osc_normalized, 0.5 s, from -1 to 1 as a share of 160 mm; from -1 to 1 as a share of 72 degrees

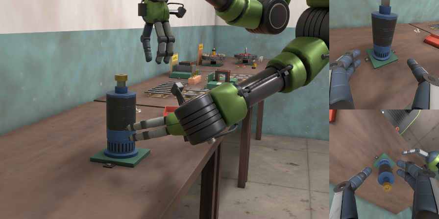R 446 96 259, -4 3 -100, -73 69 5, 55, tips 0 -37 146, 12 35 147, -12 35 147. L 405 227 105, 80 -50 -34, -53 -85 0, 105, tips 0 62 146, 12 -60 147, -12 -60 147. Base. Camera 136 1079 357, 27 -94 -23, -96 -28 2

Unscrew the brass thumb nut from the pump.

[0.328, 0.345, -0.003, 0.000, -0.002, -0.137, 0.45, 0.000, 0.026, -0.007, 0.000, -0.017, -0.006, 0.000, -0.017, -0.006, -0.001, 0.001, 0.002, 0.000, 0.000, 0.000, -0.66, 0.000, 0.000, 0.000, 0.000, 0.000, 0.000, 0.000, 0.000, 0.000, 0.000, 0.000, 0.000]
